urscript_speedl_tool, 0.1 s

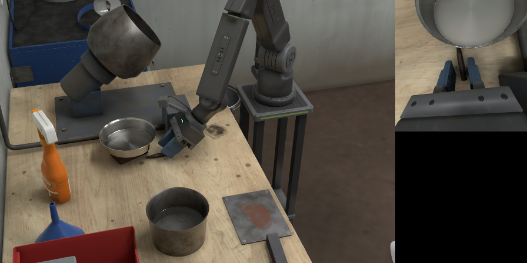R -88 908 1194, -70 70 -17, -24 0 97, 26. Camera 1835, 0 58 81, 100 1 0

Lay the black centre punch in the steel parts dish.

speedl(in_tool([-0.007, -0.001, 0.009, 0.00, 0.00, 0.00]), a=5)
rq_move(184)
